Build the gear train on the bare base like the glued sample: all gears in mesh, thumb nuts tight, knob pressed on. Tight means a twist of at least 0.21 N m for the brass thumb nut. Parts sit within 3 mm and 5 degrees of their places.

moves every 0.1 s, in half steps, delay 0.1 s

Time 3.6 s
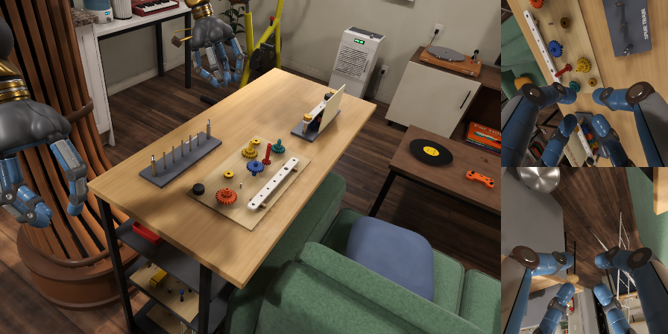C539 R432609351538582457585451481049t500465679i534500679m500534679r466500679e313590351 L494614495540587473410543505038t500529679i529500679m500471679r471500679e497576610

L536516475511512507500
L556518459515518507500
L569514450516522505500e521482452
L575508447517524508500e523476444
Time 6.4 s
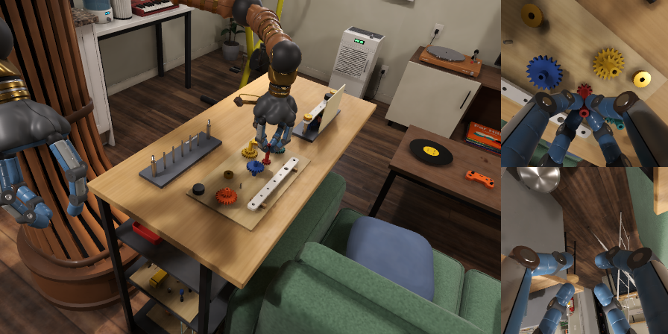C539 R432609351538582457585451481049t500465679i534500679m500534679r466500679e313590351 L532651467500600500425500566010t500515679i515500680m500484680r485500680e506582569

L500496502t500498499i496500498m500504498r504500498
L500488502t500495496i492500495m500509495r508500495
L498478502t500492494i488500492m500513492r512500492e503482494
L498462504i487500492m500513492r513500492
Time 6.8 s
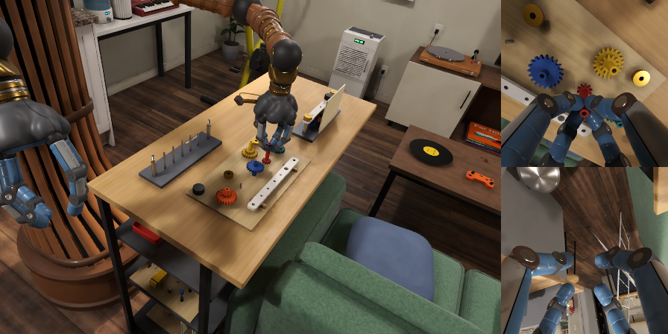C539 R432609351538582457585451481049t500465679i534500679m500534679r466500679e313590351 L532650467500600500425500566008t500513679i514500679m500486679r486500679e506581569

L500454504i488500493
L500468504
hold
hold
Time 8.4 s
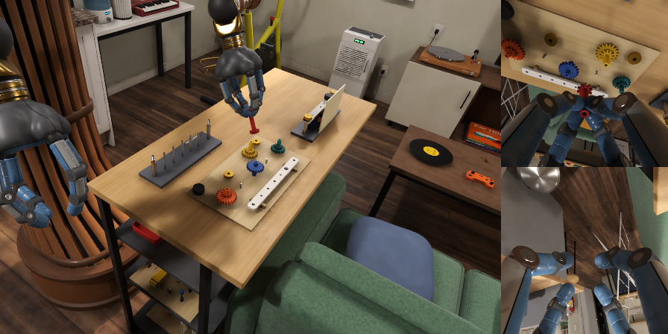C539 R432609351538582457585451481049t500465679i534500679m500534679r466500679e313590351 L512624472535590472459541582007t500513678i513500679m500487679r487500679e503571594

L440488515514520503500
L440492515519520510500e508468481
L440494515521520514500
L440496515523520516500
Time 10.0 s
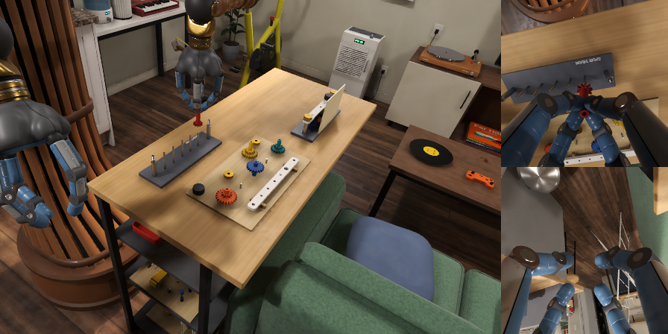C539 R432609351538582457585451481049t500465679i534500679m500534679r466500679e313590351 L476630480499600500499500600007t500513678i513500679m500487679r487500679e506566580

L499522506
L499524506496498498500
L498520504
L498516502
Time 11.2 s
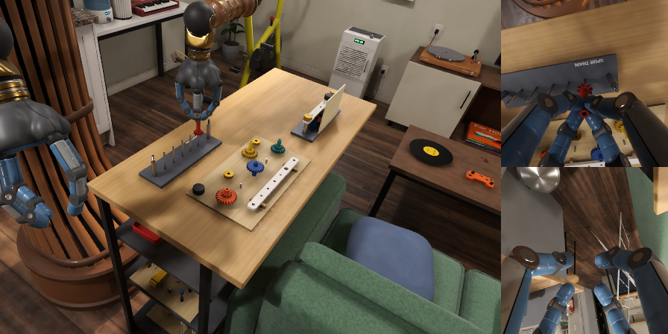C539 R432609351538582457585451481049t500465679i534500679m500534679r466500679e313590351 L476639481501600498497503600007t500513678i513500679m500487679r487500679e506572582

L500550504e498526502
L500530502e498522500
L498518502
L498514504
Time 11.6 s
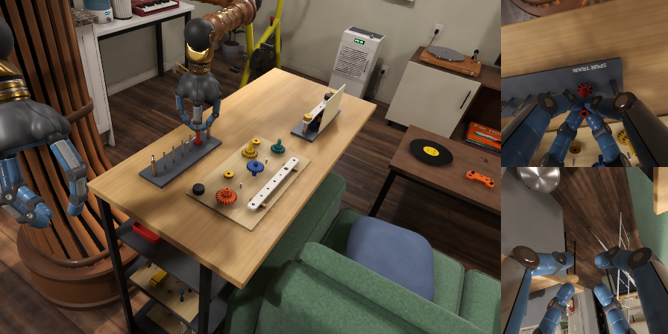C539 R432609351538582457585451481049t500465679i534500679m500534679r466500679e313590351 L476649481500600498497502600007t500513678i513500679m500487679r487500679e506577582

L500506504
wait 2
Lt500496498i495500498m500507497r506500497
L500498502t500501500i499500500m500501500r501500500
Li501500500m500499500r499500500
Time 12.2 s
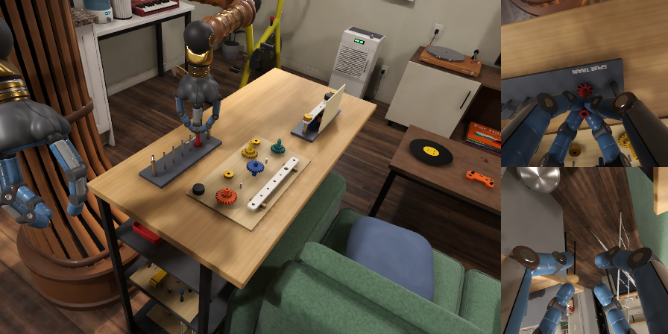C539 R432609351538582457585451481049t500465679i534500679m500534679r466500679e313590351 L476650481501600497497503600007t500513678i514500679m500486679r487500679e505578582

L500494504t500501499i501500499m500499499r499500499
L502474504496494496500t500502499i502500499m500498499r498500499
L510454503493488489500t500503500i503500500m500497500r497500500
L540452500487482487500t500508501i509500500m500491500r491500500
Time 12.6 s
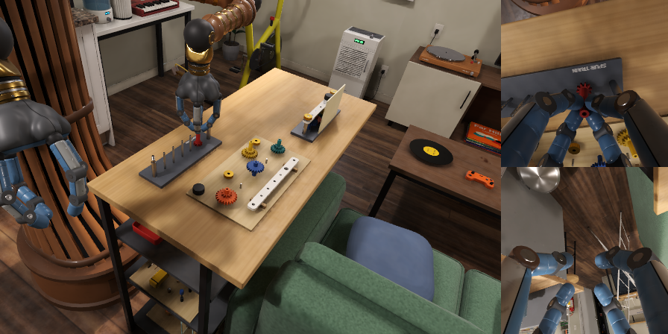C539 R432609351538582457585451481049t500465679i534500679m500534679r466500679e313590351 L476648481502600496495504600011t500515678i516500679m500485679r485500679e505577583

L573460497483478484500t500509501i511500499m500490500r490500500e495478538
L595476497485476487500i503499496
L603492495491476491500i498501497m500496500
L601504491498478502500i499500500
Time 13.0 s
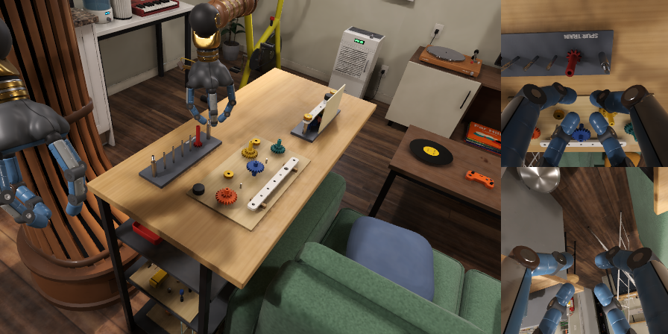C539 R432609351538582457585450481049t500465679i534500679m500534679r466500679e313590351 L490639479513598488481514597029t500525679i528500679m500476679r476500678e504573590

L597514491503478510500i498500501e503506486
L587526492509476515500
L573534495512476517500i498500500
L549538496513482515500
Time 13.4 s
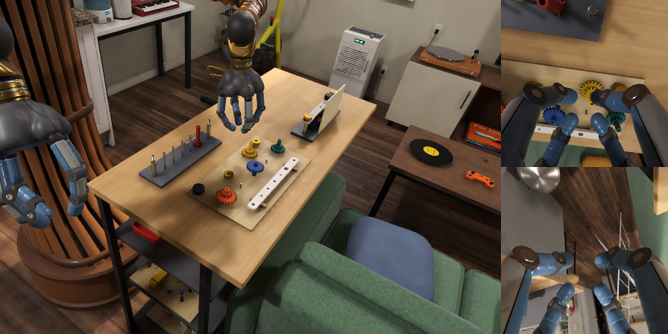C539 R432609351538582457585451481049t500465679i534500679m500534679r466500679e313590351 L512642477508599493463510592031t500525679i527500679m500474679r474500679e505574587

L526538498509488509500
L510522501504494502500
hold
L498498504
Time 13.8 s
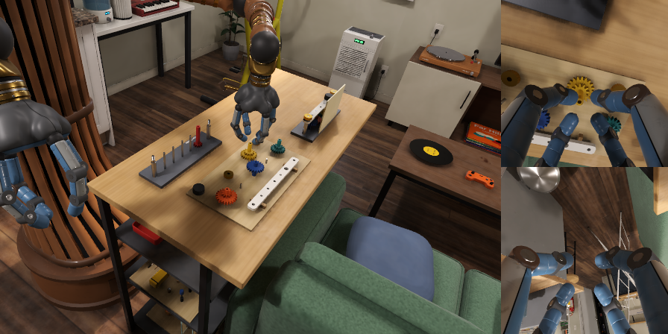C539 R432609351538582457585451481049t500465679i534500679m500534679r466500679e313590351 L519650477500600500454500589031t500525679i526500679m500474679r474500679e506578581

hold
L496496496
L487484469500502500500e505488462
L475476441500506500500e508486436
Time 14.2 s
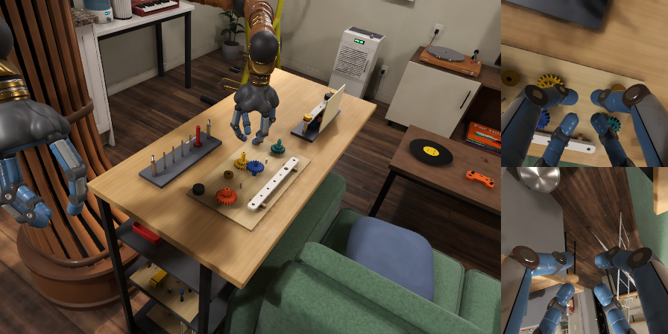C539 R432609351538582457585451481049t500465679i534500679m500534679r466500679e313590351 L518650476500600500454500589031t500525679i526500679m500474679r474500679e506578580

L472494435500508500500e506496432
L475518445500506500500
L485516470
hold
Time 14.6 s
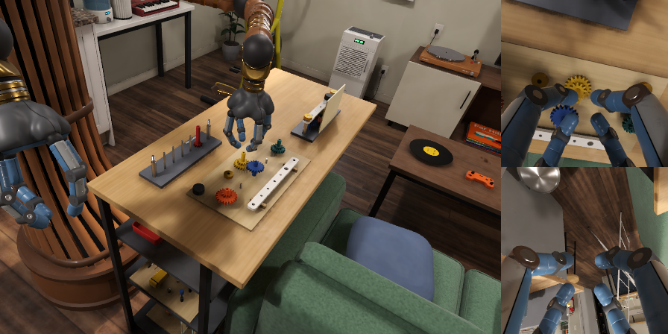C539 R432610351538582457585451481049t500465679i534500679m500534679r466500679e313590351 L513649463500600501458499591031t500525679i526500679m500474679r474500679e507577568

hold
L500498504
L500500502500502500500t500497500i497500500m500503500r502500500
L498504500500510500500t500495500i495500500m500505500r505500500
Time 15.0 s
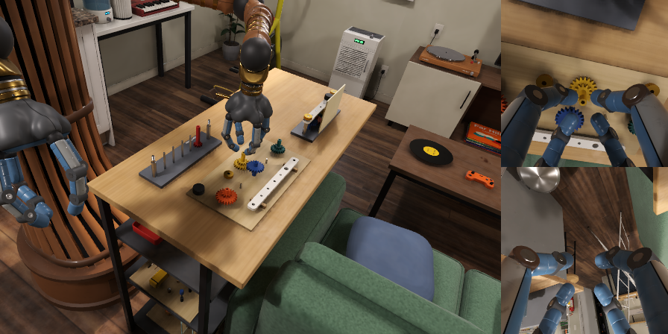C539 R432609351538582457585451481049t500465679i534500679m500534679r466500679e313590351 L513650462500600500458500591031t500525679i526500679m500474679r474500679e507577567

L498510500498518500500t500495500i495500500m500505500
L498516502498522500500t500494500i495500500m500505500r505500500
L500522504500522500500t500495500i495500500m500506500r505500500
L500524504500514500500t500494500i495500500m500506500r505500500
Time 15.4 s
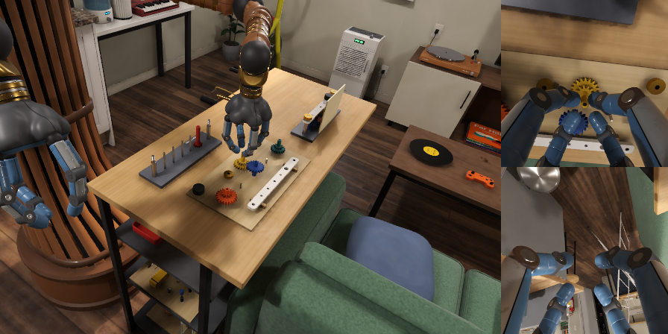C539 R432609351538582457585451481049t500465679i534500679m500534679r466500679e313590351 L513652462500600500469500595021t500520679i521500679m500479679r479500679e507579567

L500522502t500494500i494500500m500506500r505500500
L500512502t500494500i494500500m500506500r506500500
L498502502t500499499i494500499m500501499r506500499
Li493500499r503500499
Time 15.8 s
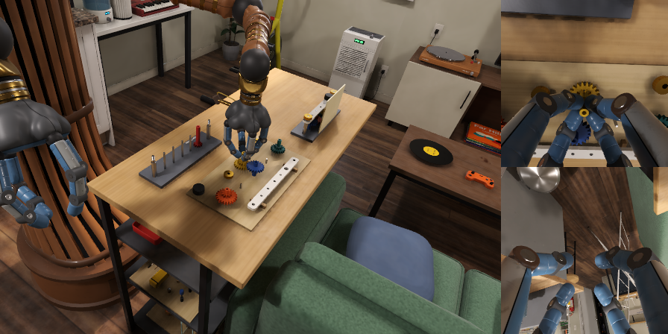C539 R432609351538582457585451481049t500465679i534500679m500534679r466500679e313590351 L513657462500600500475500597009t500513680i515500680m500484680r484500679e507581566

Lt500495497i495500497m500508496r505500497
L500488502t500491496i491500494m500512494r509500494e502486496
L500476504t500489495i488500491m500515492r513500492e503482494
L500460504e502480496
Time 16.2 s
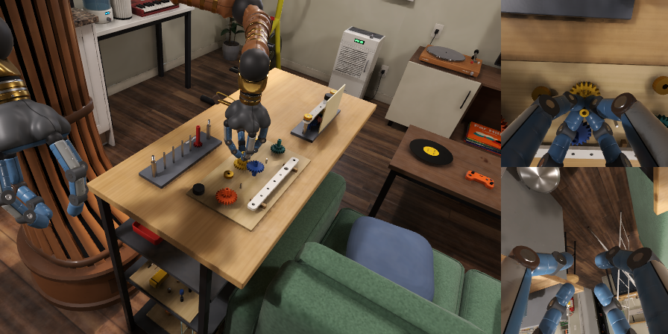C539 R432609351538582457585451481049t500465679i534500679m500534679r466500679e313590351 L513656462500600500475500597007t500512679i513500679m500485679r485501679e507580566

L498454502i488500493
L498470502m500514493
L500490504
hold
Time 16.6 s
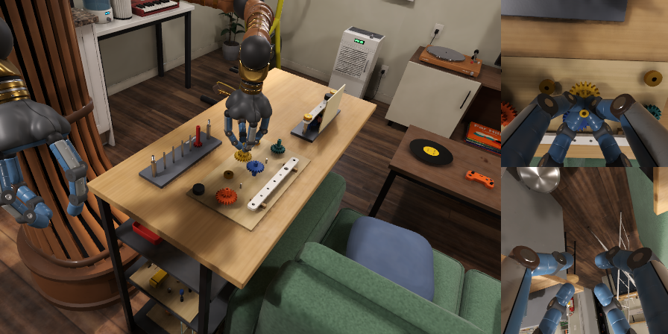C539 R432609351538582457585450481049t500465679i534500679m500534679r466500679e313590351 L513648462500600500475500597006t500512679i513500679m500486679r486500679e507576567

hold
L496480504496504496500
L489458505491508489500
L477444510485512485500
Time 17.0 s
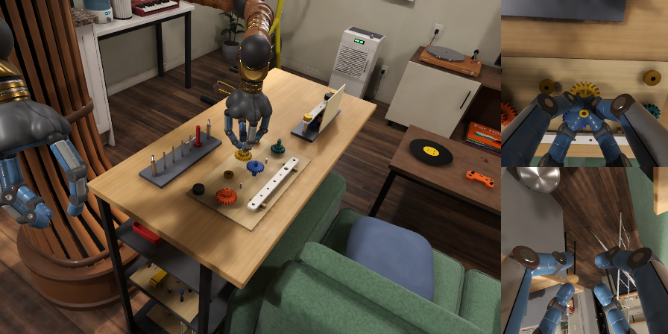C539 R432609351538582457585451481049t500465679i534500679m500534679r466500679e313590351 L513647462501600499476502597006t500512679i513500679m500485680r486500679e507575568

L462442515484514482500e498478542
L452446518484514482500e498474548
L444456521484516482500
L436468522487516485500
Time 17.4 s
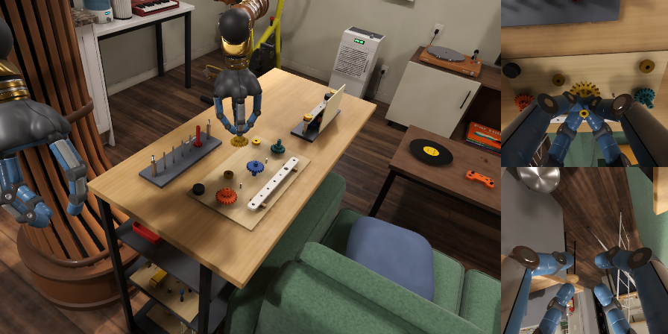C539 R432609351538582457585450481049t500465679i534500679m500534679r466500679e313590351 L506635464514598486487516598006t500512679i513500679m500485680r486500679e507570577

L432474520493514489500
L432482520502514496500e500486496
L432488520512516505500e504482482
L430496520517516514500e505486472
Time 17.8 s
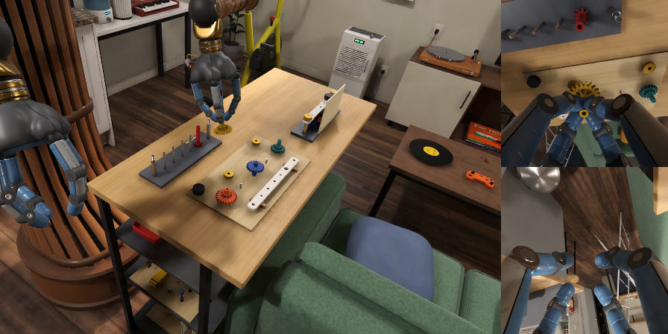C539 R432609351538582457585451481049t500465679i534500679m500534679r466500679e313590351 L491629468521596479500521598006t500512679i513500679m500485680r486500679e506567582

L432506520519514516500e505496468
L438514518518514518500e505502468
L446522517518516518500i488501494m500515492r512499493
L465526511515514515500
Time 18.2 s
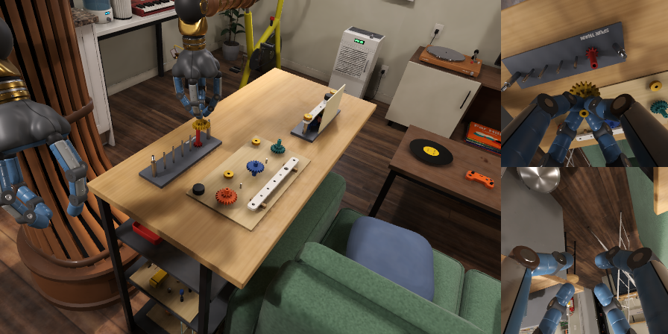C539 R432609351538582457585451481049t500465679i534500679m500534679r466500679e313590351 L476630472509599490510510599006t500512679i513500679m500485680r486500679e507565576

L479526506511508511500
L491516505505504507500
hold
hold
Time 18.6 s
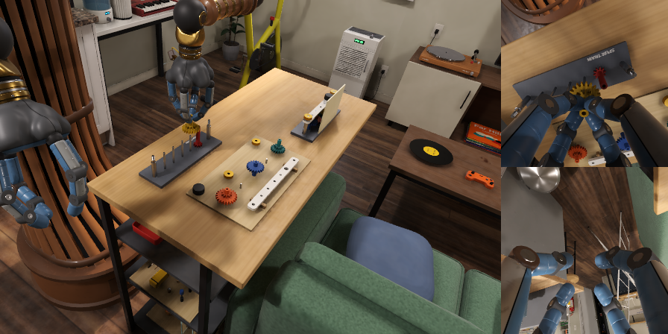C539 R432609351538582457585451481049t500465679i534500679m500534679r466500679e313590351 L471635473500600497516503599006t500512679i513500679m500486680r486500679e507568573

hold
L500502502500496502500
L500506502500492504500
L500512502
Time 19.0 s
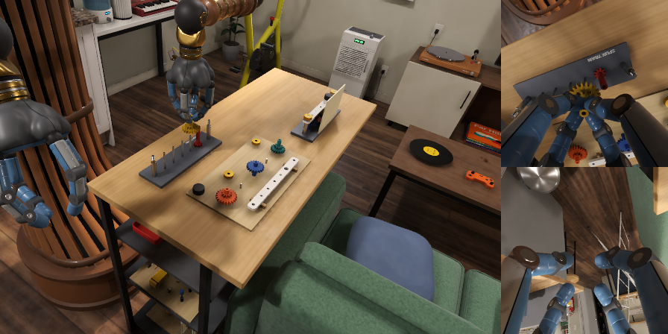C539 R432609351538582457585450481049t500465679i534500679m500534679r466500679e313590351 L471635473499600497515503599006t500512679i513500679m500486680r486500679e507569573

L500516502
L498514504500500500500
L498512504
L500512502
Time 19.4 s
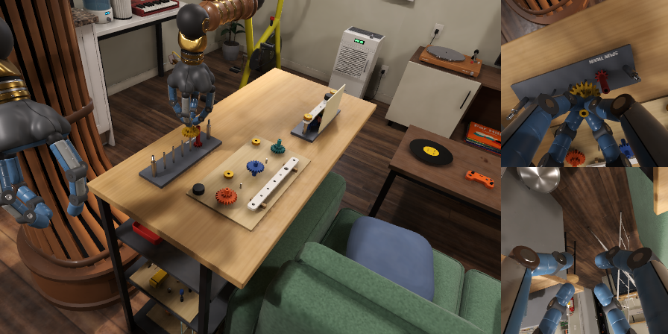C539 R432609351538582457585451481049t500465679i534500679m500534679r466500679e313590351 L471638473498600497513503599006t500512679i513500679m500486680r486500679e507571573

L500512502
L500508504
hold
hold
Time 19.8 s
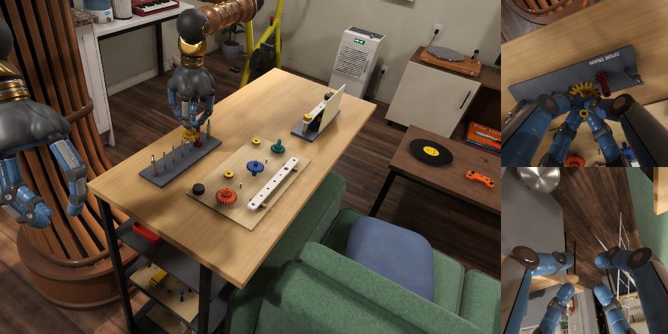C539 R432609351538582457585451481049t500465679i534500679m500534679r466500679e313590351 L471641473498600497513503599006t500512679i513500679m500486680r486500679e507573573

L498498502
L498506502
L500538502e498518498
L500568502e496536500
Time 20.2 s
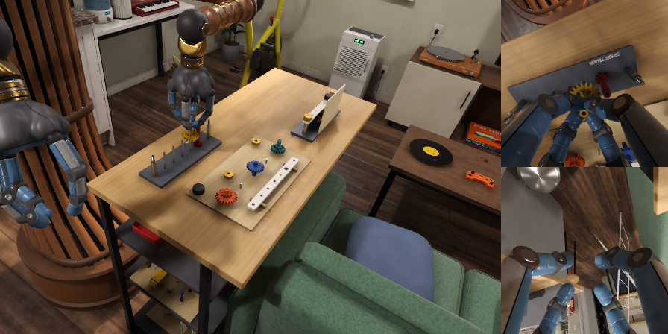C539 R432609351538582457585451481049t500465679i534500679m500534679r466500679e313590351 L471642473498600497513503599006t500512679i513500679m500486680r486500679e507573573

L500560504e496532500
L500536504
L500518502
L498512502
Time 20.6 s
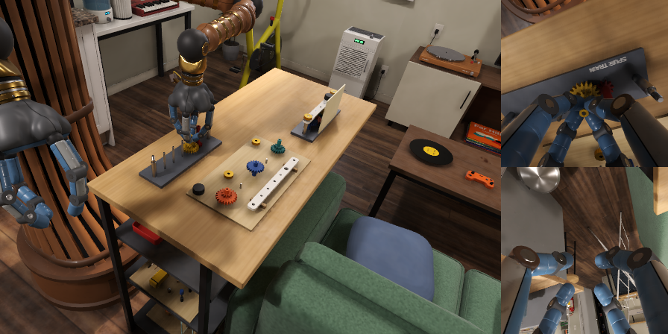C539 R432609351538582457585451481049t500465679i534500679m500534679r466500679e313590351 L471654473498600498513503599006t500512679i513500679m500486680r486500679e506579573

hold
hold
Lt500493497i491500495m499511494r509500495
L500498504t500498499i497500498m500504498r503500498
Lt500501500i501500500m500499500r499500500
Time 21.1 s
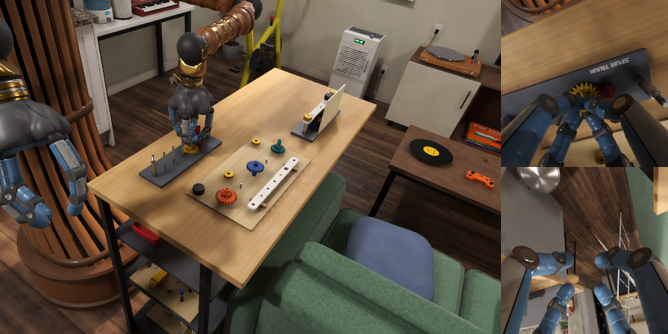C539 R432609351538582457585451481049t500465679i534500679m500534679r466500679e313590351 L471655473498600497513503599007t500512679i513500679m500486680r486500679e506580573

L500494502i501500500m500499500r499500500
L500482502t500502500i502500500m500498500r498500500
L500468502t500502499i502500499m500498499
L502452504495498493500t500506499i506500499m500495499r495500499
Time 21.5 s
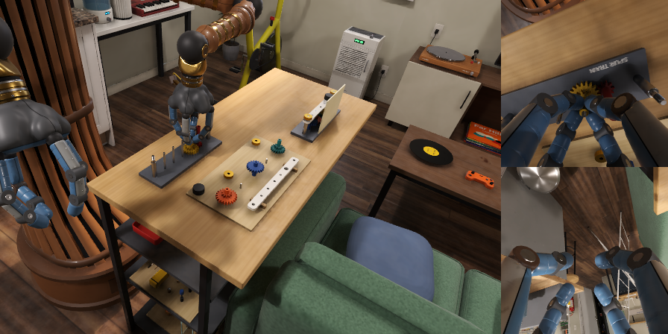C539 R432609351538582457585451481049t500465679i534500679m500534679r466500679e313590351 L471654473498600497513503599011t500514680i515500679m500483680r484500679e506579573

L507442507491496487500t500511500i510500500m500491500r489500500
L525450510486494481500t500510500i510500500m500492500r491500500
L545464510482492478500r495500501e496470542
L557476513482492476500e494482548
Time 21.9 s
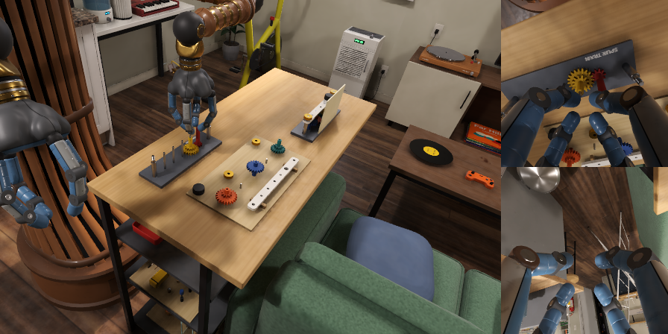C539 R432609351538582457585450481049t500465679i534500679m500534679r466500679e313590351 L474643474508599491511508599028t500524679i523500678m500476679r476500678e507574577

L561484514482492476500e491496551
L561492514480492476500e489504557
L561494514478492474500
L561496514478492474500
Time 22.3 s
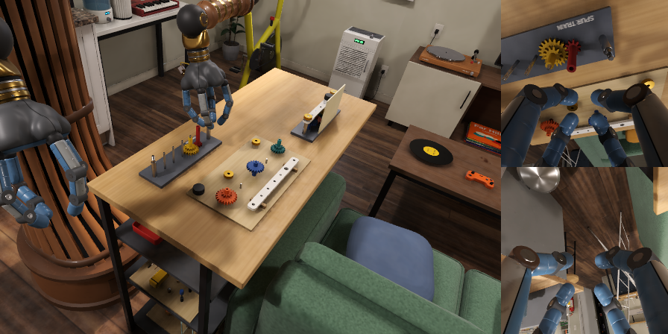C539 R432609351538582457585451481049t500465679i534500679m500534679r466500679e313590351 L488639475526594478507521598032t500526679i526500678m500474679r474500679e505571589

L561498514480492476500
L563500514482492482500
L563502514487492489500e484514543
L565502512496492500500
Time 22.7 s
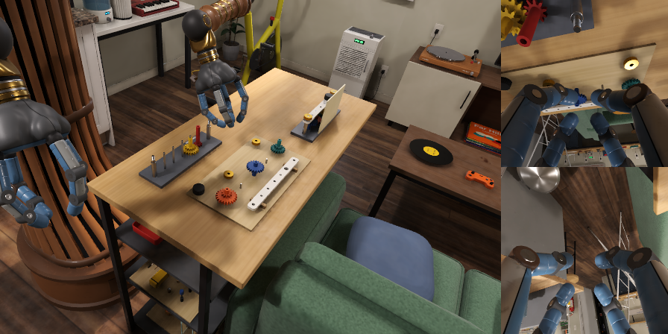C539 R432609351538582457585450481049t500465679i534500679m500534679r466500679e313590351 L503638478542584467505534594032t500526679i526500678m500474679r475500679e501575601

L565502510503494512500
L568504508510494521500
L568506508514492525500
L566506508516492526500
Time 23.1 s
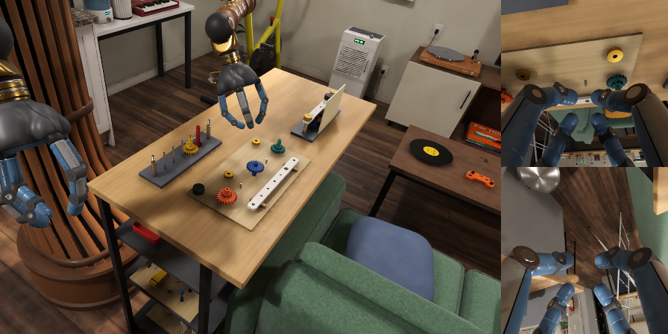C539 R432609351538582457585451481049t500465679i534500679m500534679r466500679e313590351 L517639480538588471498532595032t500526679i526500678m500474679r475500679e500574604

L563510510518492526500
L564512508518492526500e517488451
L564516508516492526500e517488443
L558522507516492524500e515500441
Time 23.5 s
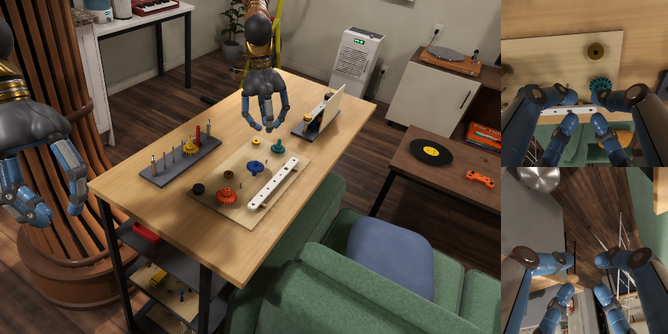C539 R432609351538582457585451481049t500465679i534500679m500534679r466500679e313590351 L532642482520597485487518598032t500526679i526500678m500474679r475500679e503570596

L548526506518492522500e514510437
L530526505514494517500e511510443
L516524503511496513500e508506455
L506512503e505508472
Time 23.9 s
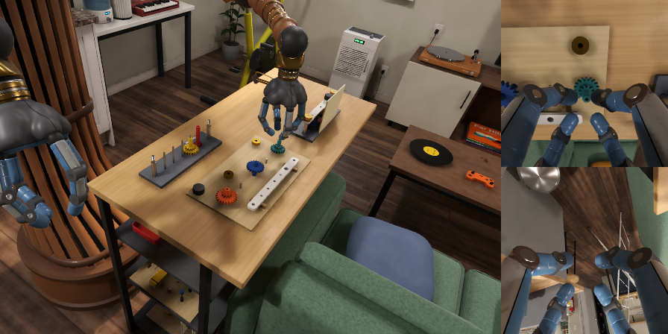C539 R432609351538582457585451481049t500465679i534500679m500534679r466500679e313590351 L542648483503600497480503598032t500526679i526500678m500474679r475500679e506571584

L500502502502498500500e501504490
hold
hold
L500516502t500497500i498500501m500503500r503500500
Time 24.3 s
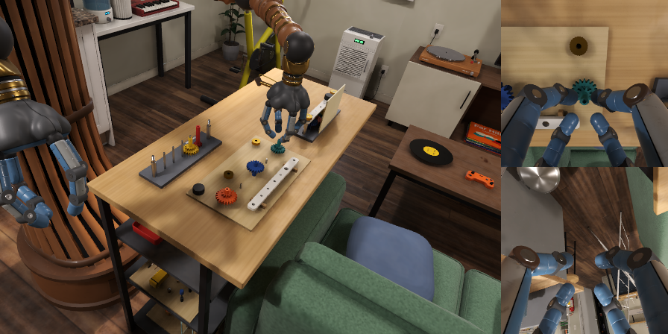C539 R432609351538582457585451481049t500465679i534500679m500534679r466500679e313590351 L542650483500600500478500598032t500526679i526500678m500474679r475500679e506571581

L500532502t500495500i496500500m500506500r505500500
L500532502t500495500i495500500r505500500
L500522504t500495500i494500500m500506500r506500500
L498510504t500495500i495500500m500506500r506500500
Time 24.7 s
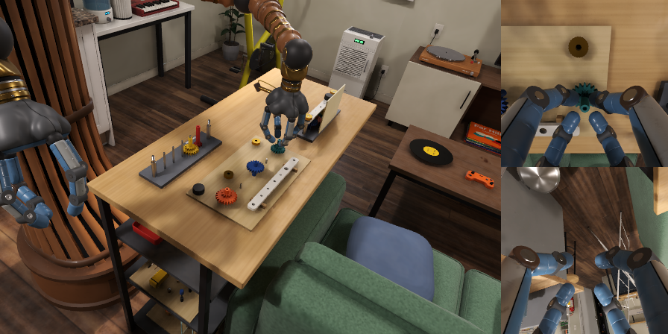C539 R432609351538582457585451481049t500465679i534500679m500534679r466500679e313590351 L543655483500600500478500598023t500522679i523500679m500479679r478500679e506575581

Lt500495500i495500500m500506500r506500500
Lt500495500i494500500m500507499r506500499
L500500502t500495500i495500500m500507499r506500499
Lt500499500i494500500m500502499r506500500
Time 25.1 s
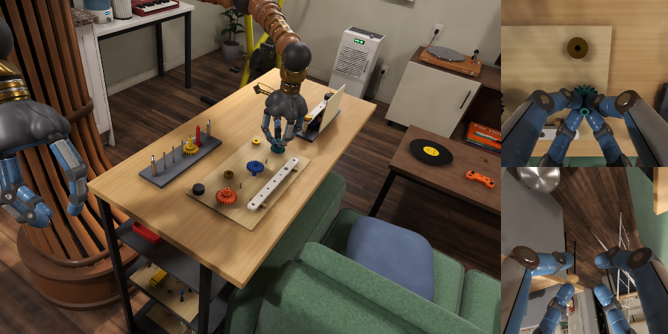C539 R432609351538582457585451481049t500465679i534500679m500534679r466500679e313590351 L542657483500600500478500598011t500516679i517500679m500485680r485500679e506576581

L498498502t500498499i497500499m500504498r503500499
L498488502t500495497i493500495m500509495r507500495
L500476502t500492495i488500492m500513493r511500492
L500462504t500491495i487500492m500514492r513500492e502478496
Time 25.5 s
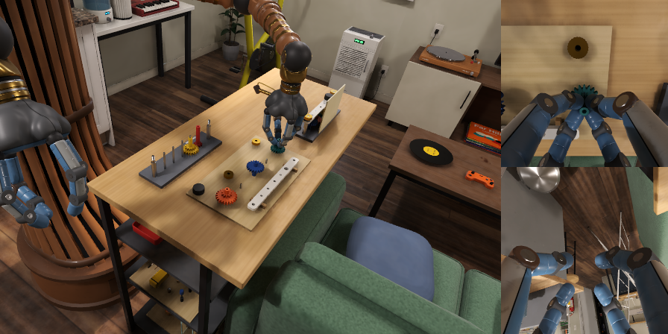C539 R432609351538582457585451481049t500465679i534500679m500534679r466500679e313590351 L542656483500600500478500598009t500515679i515500680m500486680r486500680e506575581

L498456504i488500493e502476496
L498468502e503482492
Le501498494
Lt500493496i490500495m500511494r510499494
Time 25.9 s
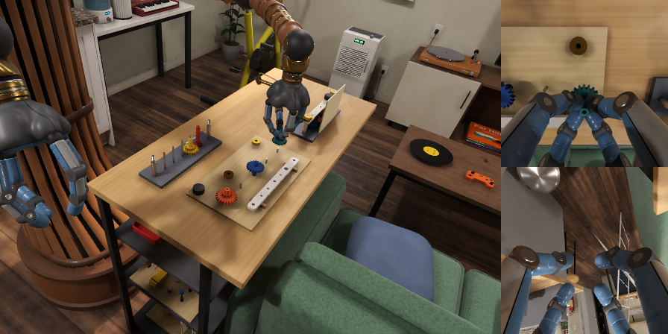C539 R432609351538582457585450481049t500465679i534500679m500534679r466500679e313590351 L542648483500600500478500598008t500514679i514500679m500487679r487500679e506571582

Lt500494497i492500496m500509495r508499496
L498496502
L490474501495502493500
L476450500487502485500r509500495
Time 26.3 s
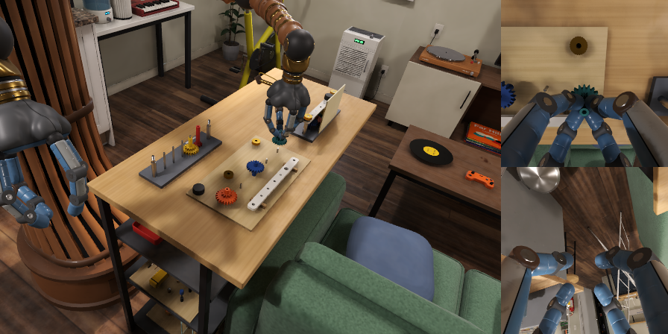C539 R432609351538582457585451481049t500465679i534500679m500534679r466500679e313590351 L543648483500600500478500598008t500514679i515500679m500487679r487500679e506571581

L452440496482500478500e491476553
L426440491478500476500
L413450486478502474500
L407460483478502474500t500493496i490500494m500511494r510500494
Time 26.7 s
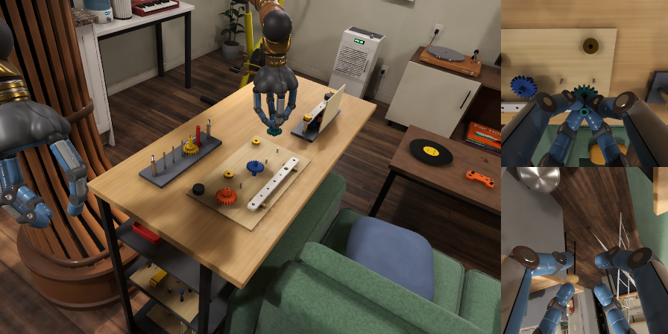C539 R432609351538582457585451481049t500465679i534500679m500534679r466500679e313591350 L533637481516598488480515597008t500514679i515500679m500487679r487500679e504566593

L401474481482502480500t500492495i489500493m500512493r512500493
L402478479487502487500i488500493m500513493e503496494
L404484479498502498500e511490467
L402488479507502509500t500492496e515484443
